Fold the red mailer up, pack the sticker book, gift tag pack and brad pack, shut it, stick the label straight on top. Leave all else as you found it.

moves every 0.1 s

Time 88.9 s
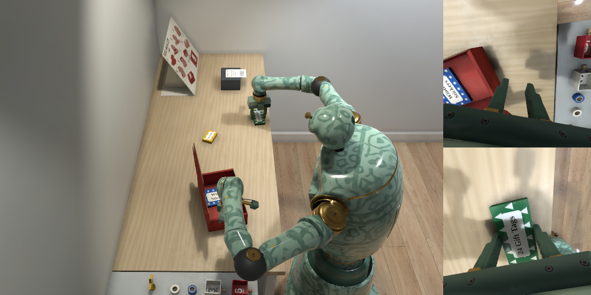C545 R539848648500600500599500512054e607780624 L500817461500600500465500406030e512758390

hold
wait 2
R500479500500501500504
R499460496500502500500
R493458479500507500500
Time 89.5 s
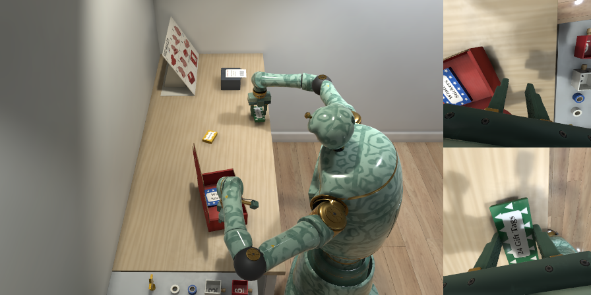C545 R539840648500600500599500510054e608778625 L499817461500600500465500406030e512758390

R487467460500512500500e498485500
R482478448500516500500
R480486443499518499500
R479491441499519499500
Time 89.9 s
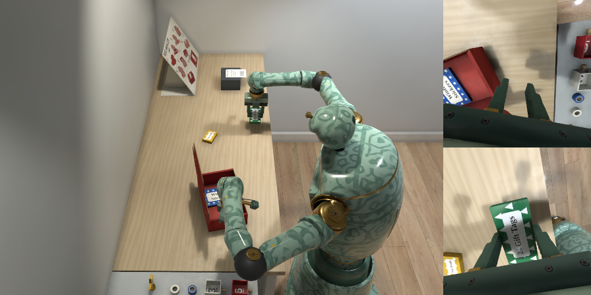C545 R532829628500600500599500489054e605773624 L500817461500600500465500406030e512757390

R479491441499519500500
R480490441499519500500
R480490441500519500500
R480491442500519500500e467486489
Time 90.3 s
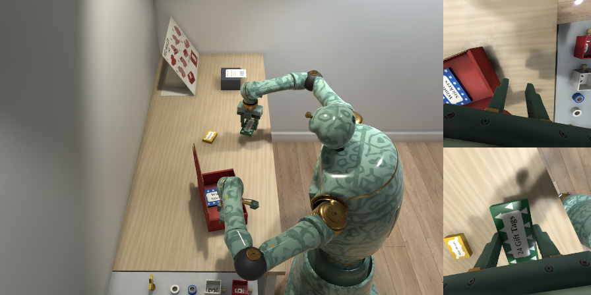C545 R524826603500600501592500461054e594770621 L500817461500600500465500406030e512757390

R480491441499519500500
R480491441499519500500
R480491442500518500500
R479491442500518501500
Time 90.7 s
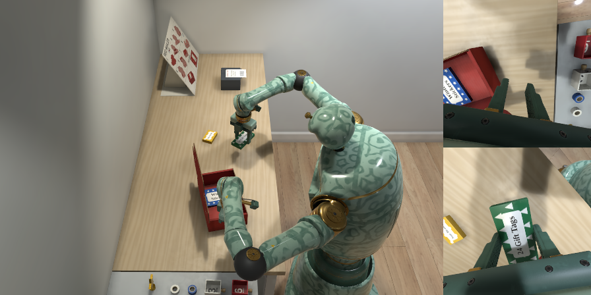C545 R515822578501600500578500437054e578764614 L500817461500600500465500406030e512758390

R479493442499519501500
R479496442499519500500
R478499442500519500500
R477501442500519501500
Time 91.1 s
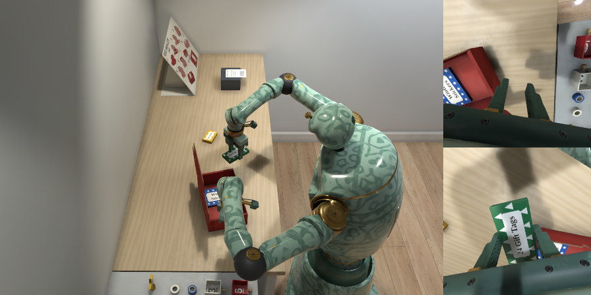C545 R506821554501600501558500418054e561759599 L499817461500600500465500406030e512758390

R477502443499519501500
R477503443499519501500
R477503444500518501500
R480503452500515501500
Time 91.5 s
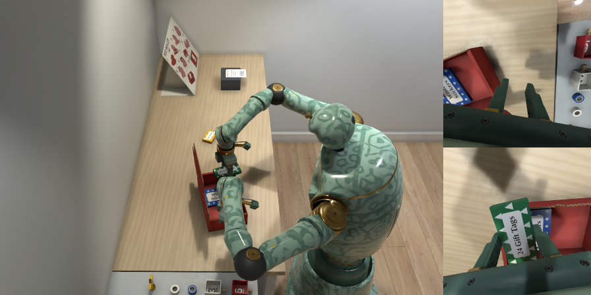C545 R496823529501600501533500406054e548757578 L499817461500600500465500406030e512758390

R485501463499512501500
R492500480499507501500
hold
hold
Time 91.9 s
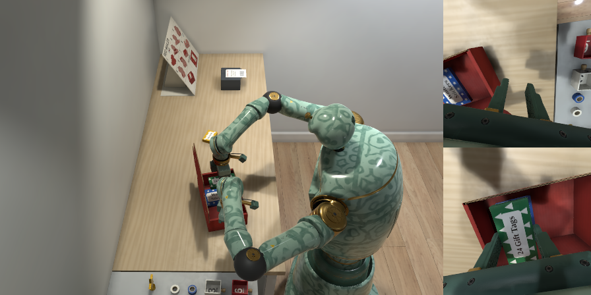C545 R492823519501600500522500402054e544757568 L499817461500600500465500406030e512758390

hold
hold
hold
R495507497
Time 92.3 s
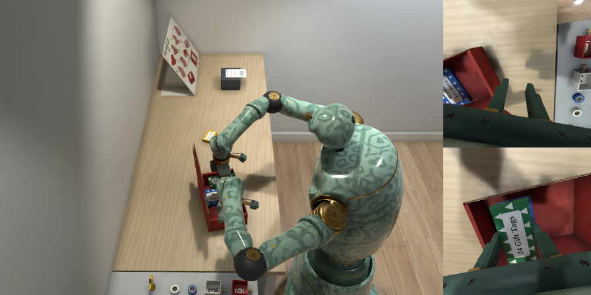C545 R492823519500600500522500402054e544757569 L500817461500600500465500406030e512758390

R490516495
R490524495
R494527497500501501500
R497529499
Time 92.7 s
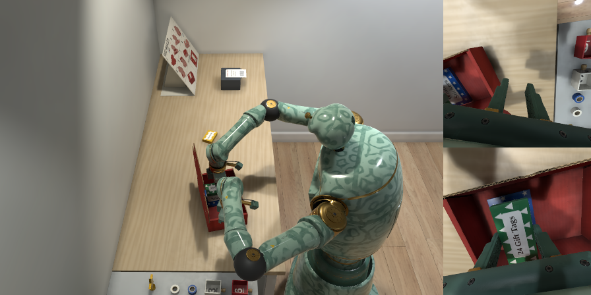C545 R489834517501600500521500402054e542764565 L499817461500600500465500406030e512758390

R499528500
R500524500
R500518500
R500511500
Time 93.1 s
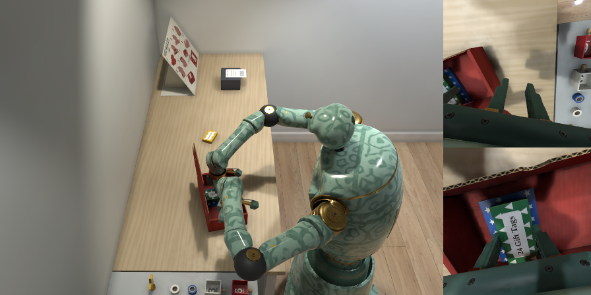C545 R488844517500600500521500402054e541771564 L499817461500600500465500406030e512758390

R501505500500500500514
R501502500
hold
hold
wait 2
